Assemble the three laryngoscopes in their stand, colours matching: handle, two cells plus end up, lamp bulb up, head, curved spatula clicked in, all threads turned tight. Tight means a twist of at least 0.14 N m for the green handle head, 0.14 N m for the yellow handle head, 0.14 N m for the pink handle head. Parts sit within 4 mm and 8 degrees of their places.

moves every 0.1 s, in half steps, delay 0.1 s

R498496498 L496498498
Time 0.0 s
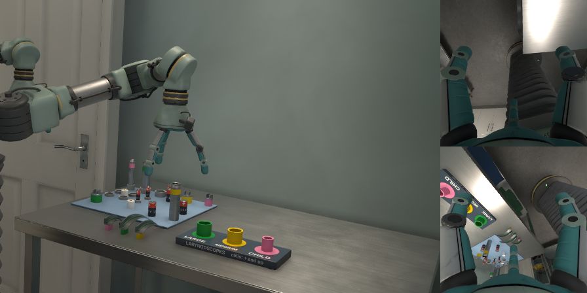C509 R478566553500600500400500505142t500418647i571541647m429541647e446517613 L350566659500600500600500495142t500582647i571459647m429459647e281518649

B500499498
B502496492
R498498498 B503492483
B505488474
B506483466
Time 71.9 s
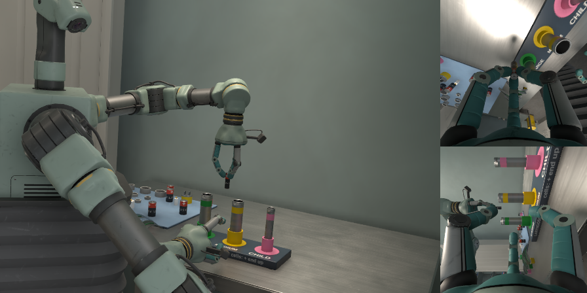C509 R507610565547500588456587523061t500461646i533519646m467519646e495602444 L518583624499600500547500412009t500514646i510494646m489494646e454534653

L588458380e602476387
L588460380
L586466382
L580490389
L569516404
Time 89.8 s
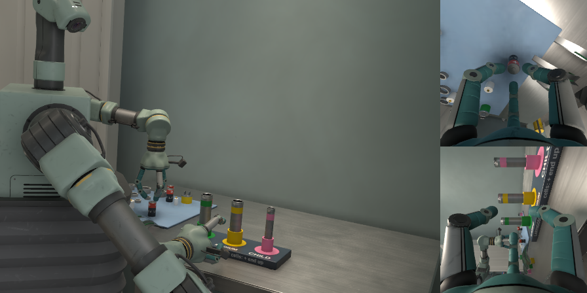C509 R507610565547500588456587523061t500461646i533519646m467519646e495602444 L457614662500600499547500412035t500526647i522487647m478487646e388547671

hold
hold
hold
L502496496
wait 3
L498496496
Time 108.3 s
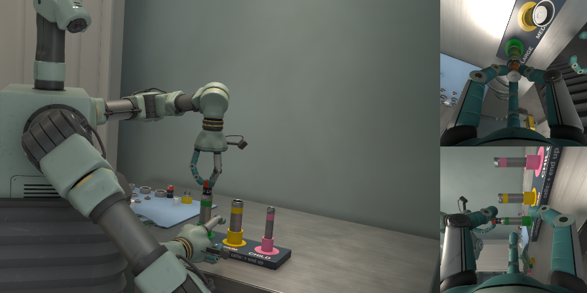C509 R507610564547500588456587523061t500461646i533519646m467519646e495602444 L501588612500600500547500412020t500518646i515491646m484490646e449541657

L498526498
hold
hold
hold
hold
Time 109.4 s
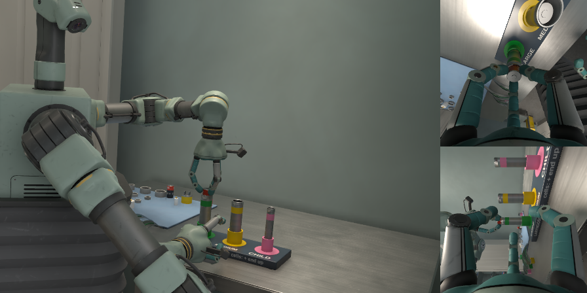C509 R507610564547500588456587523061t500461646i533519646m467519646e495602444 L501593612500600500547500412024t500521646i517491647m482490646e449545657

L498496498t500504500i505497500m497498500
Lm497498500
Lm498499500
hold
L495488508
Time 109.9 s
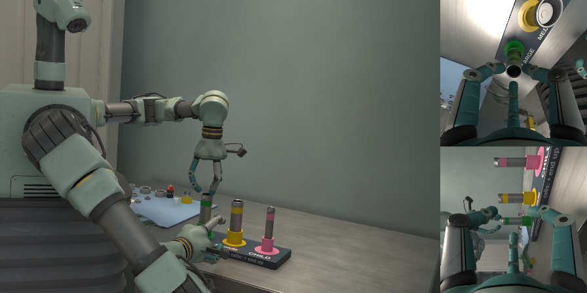C509 R507610564547500588456587523061t500461646i533519646m467519646e495602444 L501593612500600500547500412034t500525646i522487646m478487646e449544657

L490470523502500500500
L480464553
L470474588
L460494618
L457508635
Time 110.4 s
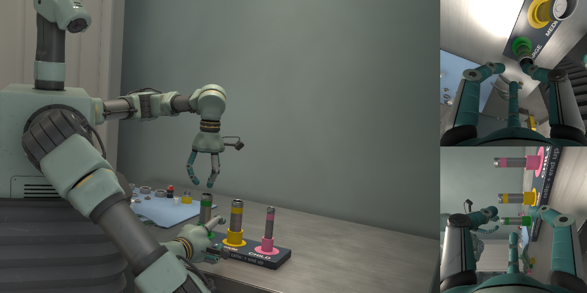C509 R507610564547500589456587523061t500461646i533519646m467519646e495602444 L499589621500600501547501412035t500525646i522487646m478487646e444541660

L454514641502500498500
L454516641
L454516641
L454516641
L454516641
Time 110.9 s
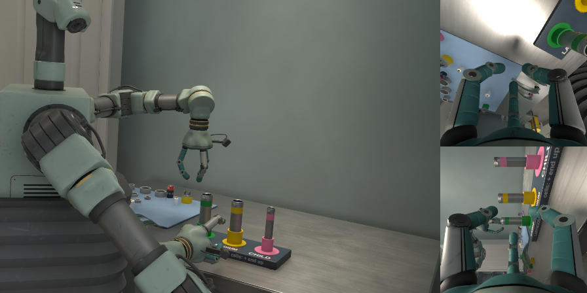C509 R507610565547500589456587523061t500461646i533519646m467519646e495602444 L490592648501600502547501412035t500525646i522487646m478487646e425541668

L454516641
L454516641504500498500
L454516641
L454514639
L454514639
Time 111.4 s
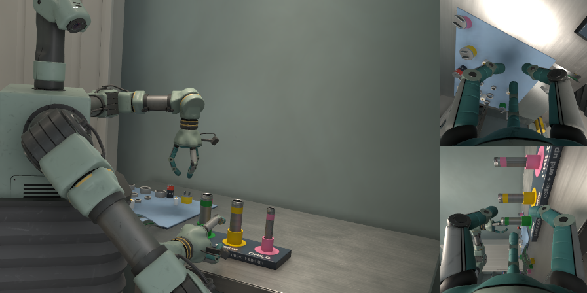C509 R507610565547500589456587523061t500461646i533519646m467519646e495602444 L482596676501600502547502412035t500525646i522487646m478487646e411542671

L454514639
L456516641
L454518639
L456520639504500498500
L457532629
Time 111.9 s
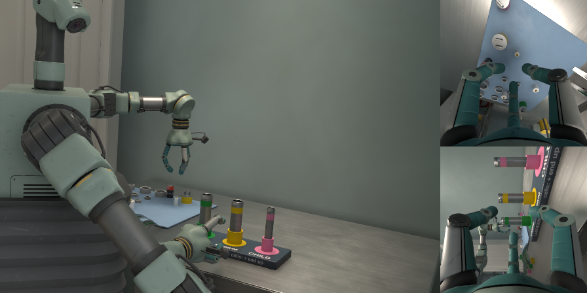C509 R507610565547500588456587523061t500461646i533519646m467519646e495602444 L473600704501600502547502412035t500525646i522487646m478487646e409543671

L460550618
L468564590
L480568557
L488556527
L493534508
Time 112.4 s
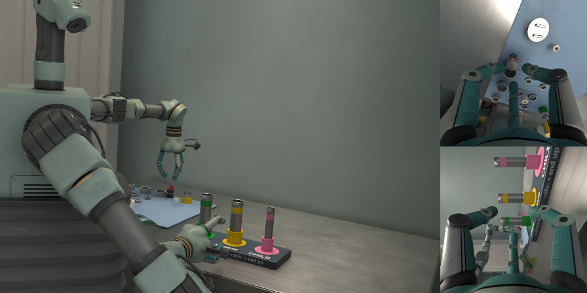C509 R507610565547500588456587523061t500461646i533519646m467519646e495602444 L467611724502600503547502412035t500525646i522487646m478487646e417547670

L496514500
hold
hold
hold
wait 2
L498494494
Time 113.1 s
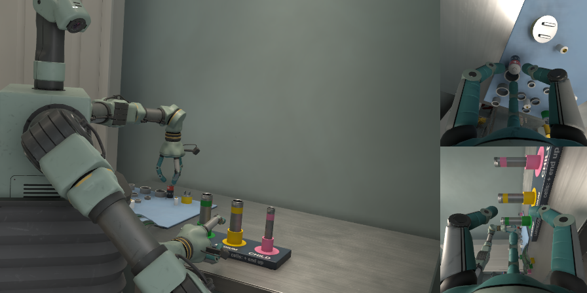C509 R507610565547500588456587523061t500461646i533519646m467519646e495602444 L467614725502600504547503412035t500525646i522487646m478487646e419549670

hold
hold
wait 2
L498506496
L498516494502500498500
L498522494
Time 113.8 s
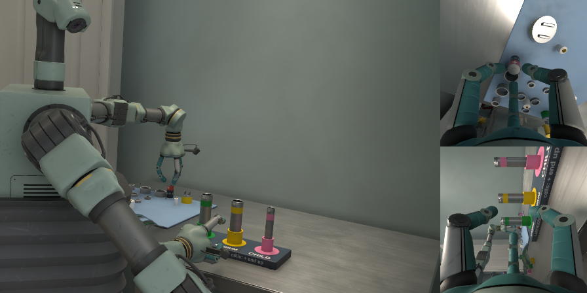C509 R507610565547500588456587523061t500461646i533519646m467519646e495602444 L467614725502600504547503412035t500525646i522487646m478487646e418549670

L496522496
L496520496
L498516496t500496500i497502500m503502500
L498512496i496502500m504502500
L498506496t500495500i496502500m504502500
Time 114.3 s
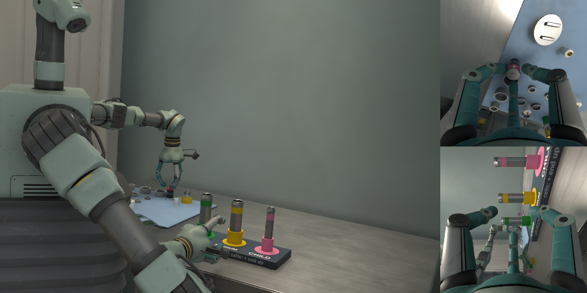C509 R507610565547500589456587523061t500461646i533519646m467519646e495602444 L467620724503600505547503412030t500522646i520488647m480488647e418551670

Lt500495500i496502500m504502500
L498498496t500496500i496502500m504503500
Lt500495500i496502500m504503500
Lt500498499i497502499m503502499
Lt500495497i493504496m507504496
Lt500491495i488507493m512507493
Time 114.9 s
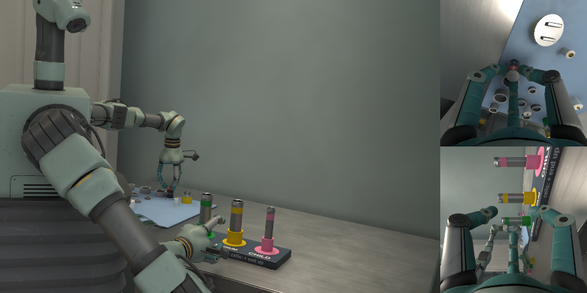C509 R507610565547500588456587523061t500461646i533519646m467519646e495602444 L467620724503600505547503412023t500518647i517490647m483490647e418552670

hold
hold
L498474494
L501454488
L509434460
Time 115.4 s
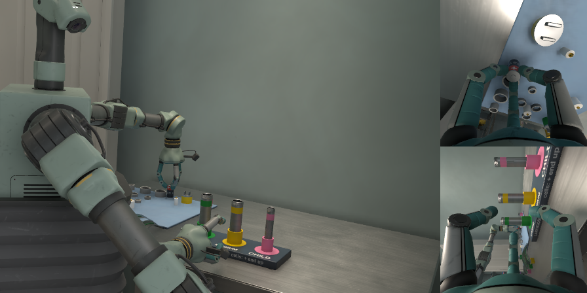C509 R507610565547500589456587523061t500461646i533519646m467519646e495602444 L467618724503600505547503412021t500518646i516491646m484490646e417551670

L517428427
L527430394
L533436374
L537442364
L538444360
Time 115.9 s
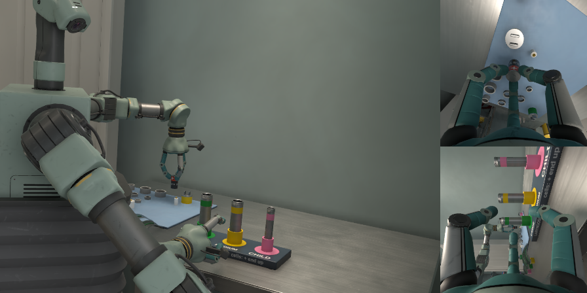C509 R507610565547500589456587523061t500461646i533519646m467519646e495602444 L472607709503600505547504412021t500518646i516491646m484490646e409546671

L540446360
L538446360
L538446360
L538446360
L538446360
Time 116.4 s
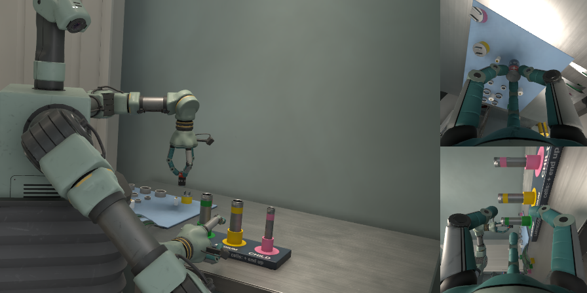C509 R507610565547500588456587523061t500461646i533519646m467519646e495602444 L480597682503600506547504412021t500518646i516491646m484490646e407543671

L538446360
L538446360
L538448360
L538446360
L538446360
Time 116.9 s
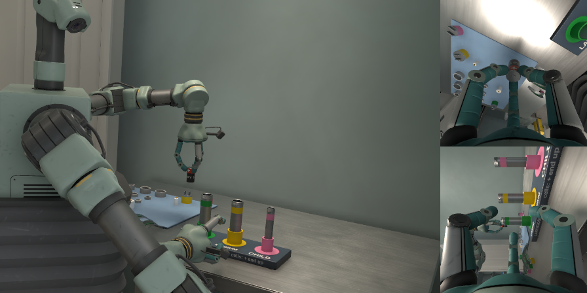C509 R507610565547500588456587523061t500461646i533519646m467519646e495602444 L488587655503600506547504412021t500518646i516491646m484490646e417540670

L538446360
L538448360
L538450360e603478455
L539454362e608482447
L535480370
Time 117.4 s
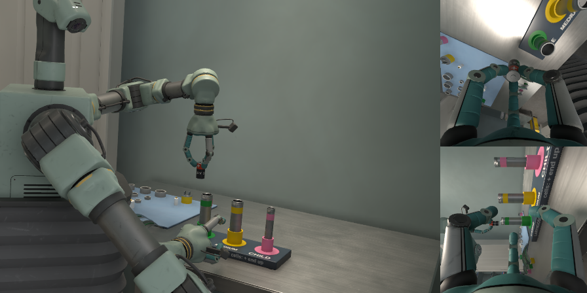C509 R507610565547500588456587523061t500461646i533519646m467519646e495602444 L496577629503600505547503412021t500518646i516491646m484490646e435534664

L530508386m511508494
L519534421
L511544455
L503534482
L498520494
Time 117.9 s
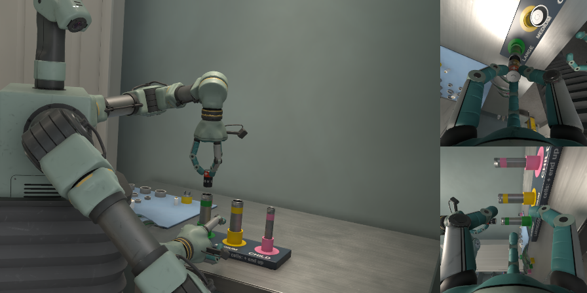C509 R507610564547500588456587523061t500461646i533519646m467519646e495602444 L501581611502600505547504412021t500518646i516491646m484491646e450536656

hold
hold
hold
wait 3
L498498502
hold
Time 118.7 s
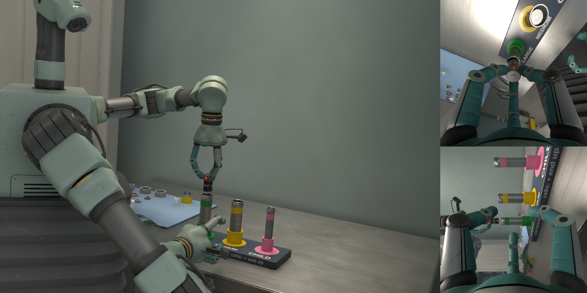C509 R507610564547500588456587523061t500461646i533519646m467519646e495602444 L501583611503600505547503412021t500518646i516491646m484491646e451538656

L498498502
hold
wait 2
L496504500498500500500
L496512502496500502500t500491496i490506495
L496520502
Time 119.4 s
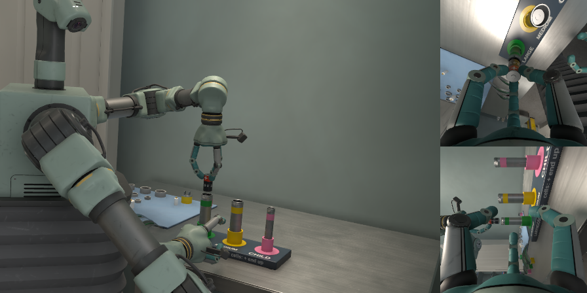C509 R507610564547500588456587523061t500461646i533519646m467519646e495602444 L501583611503600505547503412021t500518646i516491646m484491646e450538656

L498522502
L498528500
L496532498
L496538498
L498536498
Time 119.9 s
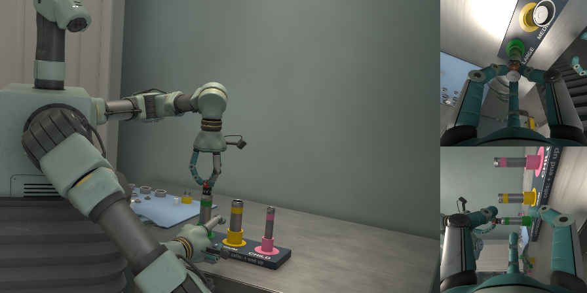C509 R507610564547500588456587523061t500461646i533519646m467519646e495602444 L501588612502600503547502412021t500518646i516491646m484491646e450542657

L498528500
hold
hold
hold
hold
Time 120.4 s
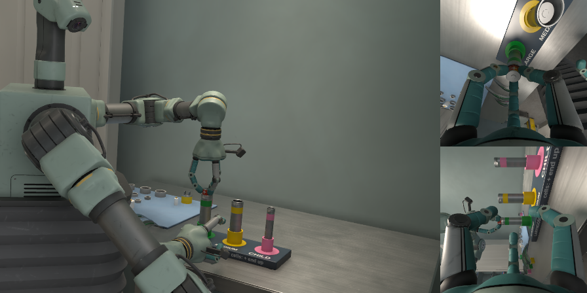C509 R507610564547500588456587523061t500461646i533519646m467519646e495602444 L501593612502600503547502412021t500518646i516491646m484491646e449545657

L498496498t500493497i493505497m509506496
L498494498t500498499i498502499m503502499
Lt500501500i501500500m499500500
Lt500502500i502499500m498499500
Lt500503500i502498500m497498500
Lt500504500i503498500m497498500
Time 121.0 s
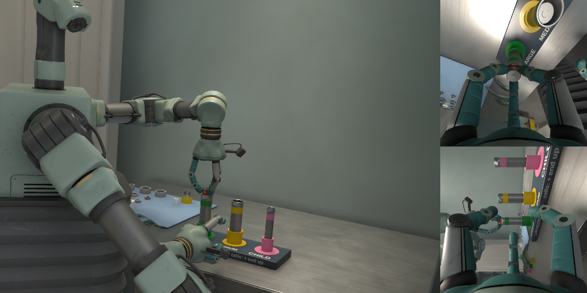C509 R507610564547500588456587523061t500461646i533519646m467519646e495602444 L501593612502600503547502412024t500520646i518490646m482490647e449545657

Lt500505500i504497500m496498500
hold
Lm498499500
hold
hold
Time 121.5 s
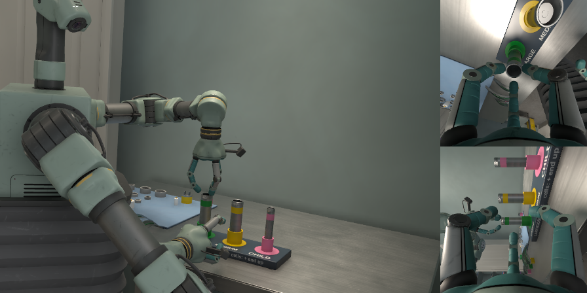C509 R507610564547500588456587523061t500461646i533519646m467519646e495602444 L501593612502600503547502412034t500525646i522487646m478488647e449545657

hold
L494470506500494500500
L491446519500490500500t500496500i497502500m504502500
L480444557500482500500i496502500m505502500
L470466592500478500500t500496500m505502500e437486536
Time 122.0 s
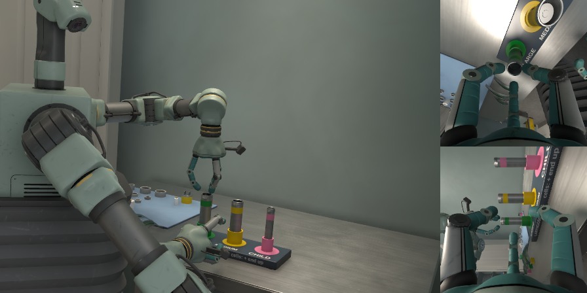C509 R507610564547500588456587523061t500461646i533519646m467519646e495602444 L501590613502600503549502413034t500525646i522487646m478488647e449543657

L462498622498472500500t500499500i499500500m502501499
L457522635498470500500t500496499i495503498m505503498
L456538639498470500500t500498500i498501500m501501500
L457544637500470502500t500498499i497502499m503502499
L457546635500470502500t500500501i501500501m499499501
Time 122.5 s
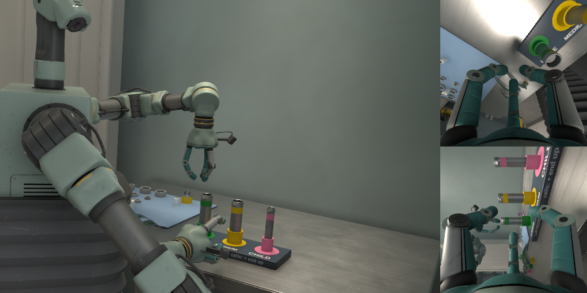C509 R507610565547500589456587523061t500461646i533519646m467519646e495602444 L494590637501600502565501424022t500519646i516490646m484491646e429544667

L457546635500470500500t500498499i497502499m503502499
L455548635500470500500t500502501i501499501m499499501
L455548635500470500500t500501501i501500501
L455546635500470500500t500501501m498499501
L457546635500470500500
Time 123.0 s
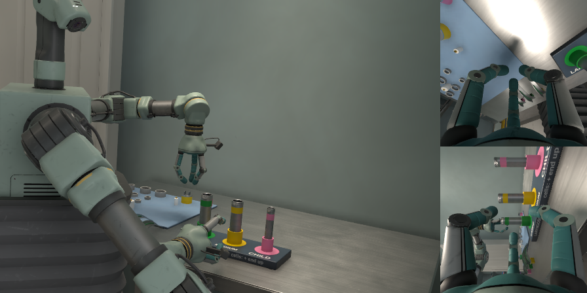C509 R507610565547500589456587523061t500461646i533519646m467519646e495602444 L486599661500600501578501437021t500520646i516491646m485491646e416547670

L457546635500470500500
L457546633500470500500
L457550629500472500500
L462552620500474500500
L470556590502478500500
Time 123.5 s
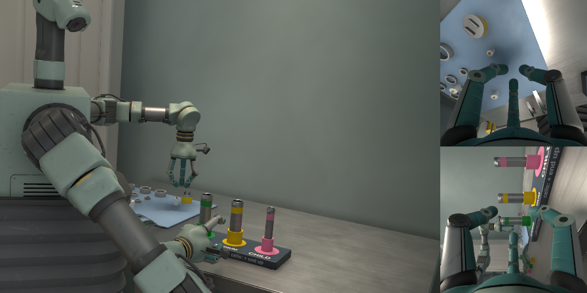C509 R507610565547500588456587523061t500461646i533519646m467519646e495602444 L478609688500600500589500454022t500520647i517491647m484490647e409549671

L480554555
L490540523502492498500
L496522506
L498506500
hold
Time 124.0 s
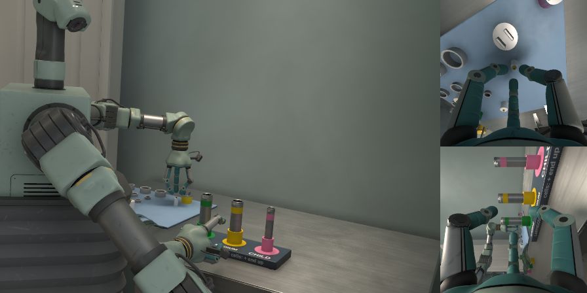C509 R507610565547500588456587523061t500461646i533519646m467519646e495602444 L474619700500600500593500463022t500520647i517491647m484490647e410553671

hold
hold
hold
L498496496
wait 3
L500506496
L502518494
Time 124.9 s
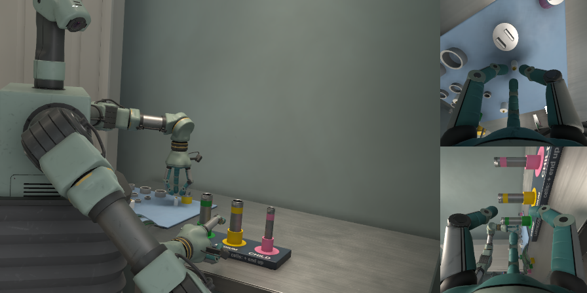C509 R507610565547500588456587523061t500461646i533519646m467519646e495602444 L474619700500600500593500463022t500520647i517491647m484490647e409553671

L502526494498500502500
L500526496
L500522498
L498518498t500495500i496502500m504502500
L498512498i495502500
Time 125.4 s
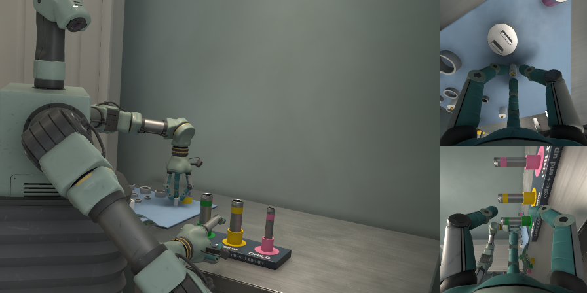C509 R507610565547500588456587523061t500461646i533519646m467519646e495602444 L474624700499600499593501463022t500519647i517491647m484490647e411555670

L498506498t500495500i495502500m504503500
L498502498t500495500i495503500m505503500
Lt500495500i495503500
Lt500499499i498501499m502501499
Lt500495497i492504495m508504495
Lt500490494i486508491m514508491
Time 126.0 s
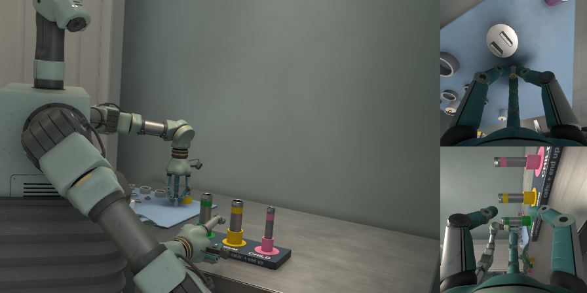C509 R507610565547500589456587523061t500461646i533519646m467519646e495602444 L474625700499600500593500463011t500513647i512493648m488493648e411556670

Lt500487493i483510489m517510489
L498494496i484509490m516509490
L498476494
L503456490
L518440465
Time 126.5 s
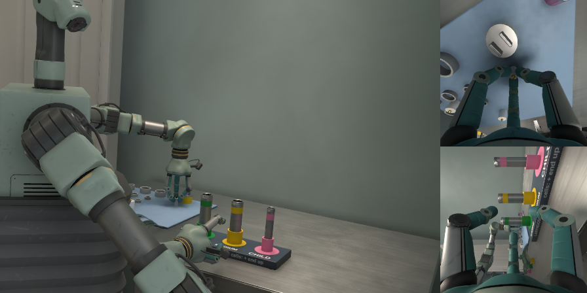C509 R507610565547500589456587523061t500461646i533519646m467519646e495602444 L474625699499600499593501463008t500512646i511494646m489494646e411555670

L536434436
L555440405
L568446388
L574452379
L574456377
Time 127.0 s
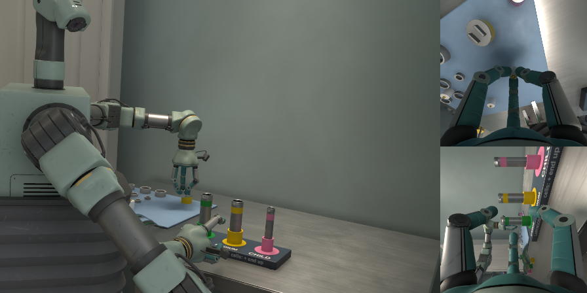C509 R507610565547500588456587523061t500461646i533519646m467519646e495602444 L482615688499600500593500463008t500512646i511494646m489494646e414552670

L574456377
L573458377
L575456375
L575458375
L575456375
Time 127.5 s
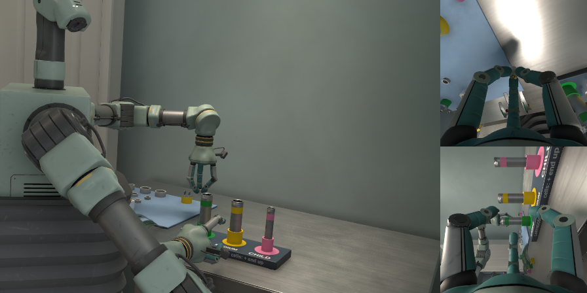C509 R507610565547500588456587523061t500461646i533519646m467519646e495602444 L497607665499600500593501463008t500512646i511494646m489494646e427551667

L575458375
L575458375e602494449
L575458375
L575458375
L575458375
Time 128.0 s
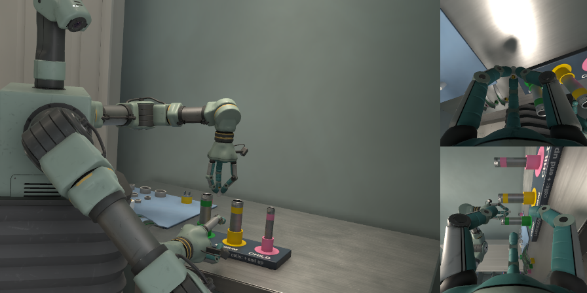C509 R507610565547500588456587523061t500461646i533519646m467519646e495602444 L512599641499600500593501463008t500512646i511494646m489494646e445549659

L573458375
L573458377
L573458377
L574456377
L573458377
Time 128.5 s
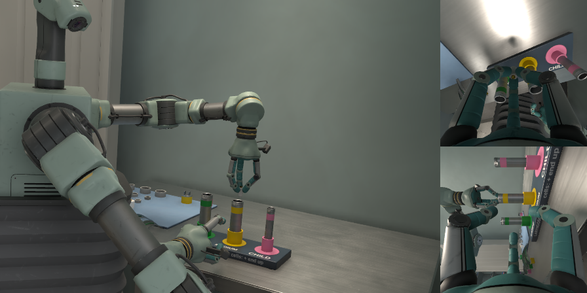C509 R507610564547500588456587523061t500461646i533519646m467519646e495602444 L527591617499600500593501463008t500512646i511494646m489494646e464544645

L573458377
L570466380e576478377
L564476390
L545500421
L525520452
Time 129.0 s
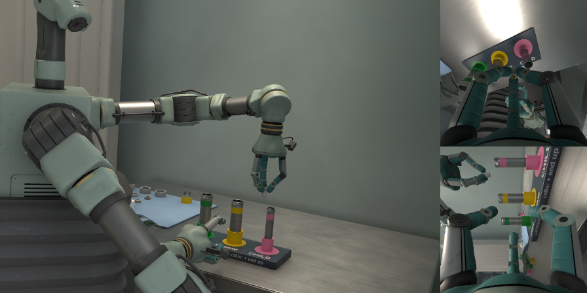C509 R507610564547500588456587523061t500461646i533519646m467519646e495602444 L542585594499600500593501463008t500512646i511494646m489494646e480538623

L509524481
hold
hold
hold
hold
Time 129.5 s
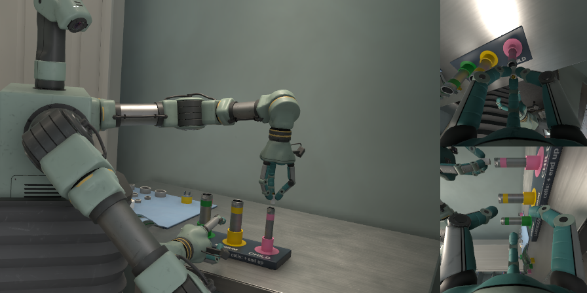C509 R507610564547500589456587523061t500461646i533519646m467519646e495602444 L546588588499600500593501463008t500512646i511494646m489494646e483540617

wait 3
L496498504
hold
L494498504
hold
L496498502
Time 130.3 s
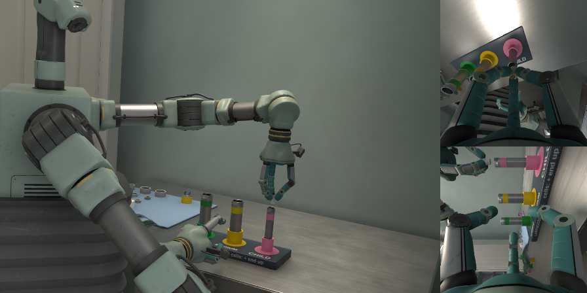C509 R507610564547500588456587523061t500461646i533519646m467519646e495602444 L546588588499600500593501463008t500512646i511494646m489494646e483540618

hold
Li483508490m515510490
hold
L496506502
L494512502
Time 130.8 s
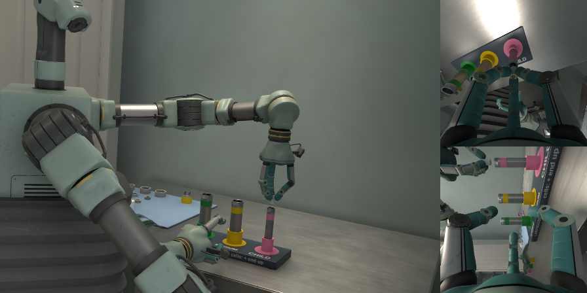C509 R507610564547500588456587523061t500461646i533519646m467519646e495602444 L546588588499600500593501463008t500512646i510494646m489494646e483540618

L494518502
L496516502
L496516502
L496514502
L496510500
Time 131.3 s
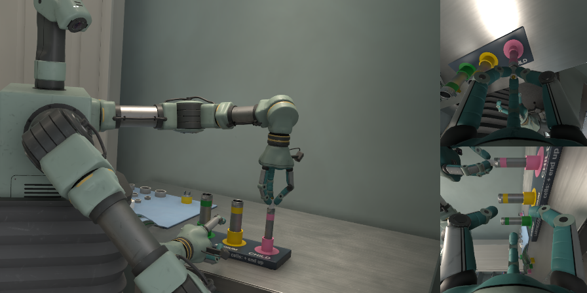C509 R507610564547500588456587523061t500461646i533519646m467519646e495602444 L546591588499600500593500463008t500512646i510494646m489494646e483542618

hold
hold
L498500500t500491496i487507493m513507493
L498496502t500496499i495503498m505503498
Lt500501500i501500500m499500500
L496496500t500502500i502499500m498499500
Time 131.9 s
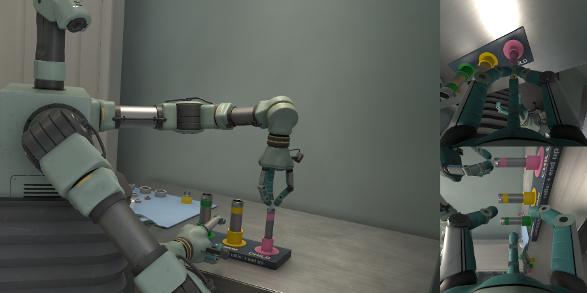C509 R507610564547500588456587523061t500461646i533519646m467519646e495602444 L546592588499600500593500463010t500513647i511494647m488494647e483543618

L496496500t500503499i502498499m498499499
Lt500504500i503498500m497498500
Lt500505500i504497500m496497500
Li504498500
L496494500
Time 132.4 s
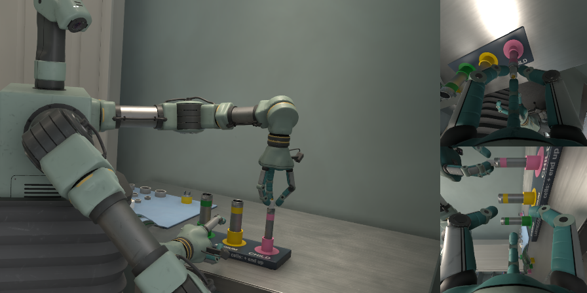C509 R507610564547500589456587523061t500461646i533519646m467519646e495602444 L546592588499600500593501463020t500518646i515491646m484491646e483543618

L496482502
L496470502t500496500i497502500m503502500
L496470502m504502500
L496478500500500502500t500496500
Lt500496500i496502500m504502500
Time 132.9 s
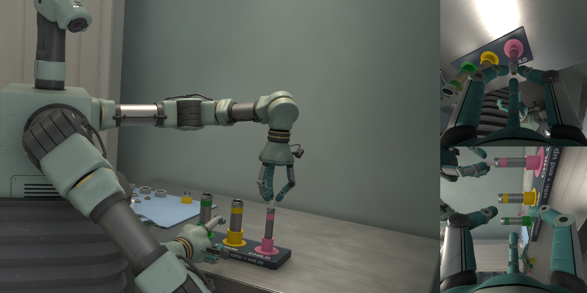C509 R507610564547500589456587523061t500461646i533519646m467519646e495602444 L546588588499600500593501463017t500516646i514491646m486492646e483540618

Lt500496500i497502500m504502500
Lt500496500i496502500m504502500
Lt500496500i496502500m504503500
Lt500496500i496502500m504503500
Lt500496500i496503500m504503500
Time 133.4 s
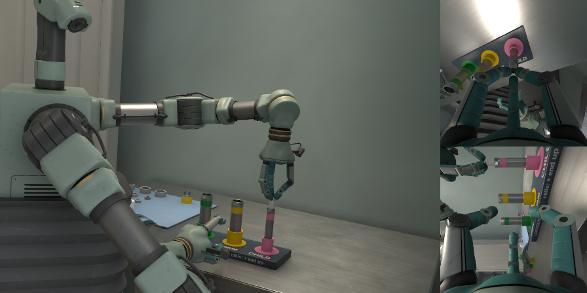C509 R507610564547500588456587523061t500461646i533519646m467519646e495602444 L546588588498600500593501463005t500510646i509494646m491495647e483539618

Lt500496500i496503500m505502500
L496500500t500496500i496503500m504502500
L498506502t500497499i497502498m504502498
L498514502500500498500t500495497i494504496m507504496
L498520502
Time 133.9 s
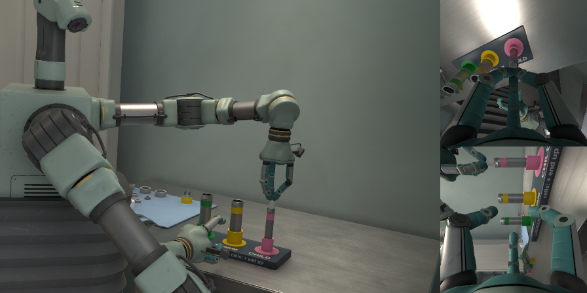C509 R507610564547500588456587523061t500461646i533519646m467519646e495602444 L546588588498600500593501463000t500506647i506496647m494497647e483540618

L496526502t500494497i493504496m508504496
L496532502
L498534502t500495498m507504497
L498536502
L498536502
